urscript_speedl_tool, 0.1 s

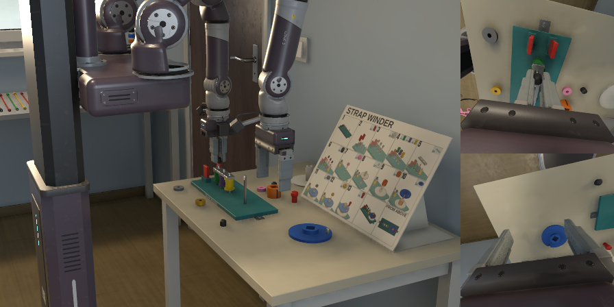R 97 458 1354, 0 100 0, -42 0 91, 94. L -38 544 1808, 0 100 0, 91 0 42, 16. Base. Camera 629, 0 28 96, 100 0 0

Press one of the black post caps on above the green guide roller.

speedl(in_tool([0.000, 0.000, 0.000, 0.00, 0.00, 0.00]), a=5) # right
rq_move(0) # right
speedl(in_tool([0.001, 0.001, 0.016, 0.00, 0.00, 0.00]), a=5) # left
rq_move(255) # left
set_base([0.000, 0.000, 0.00])
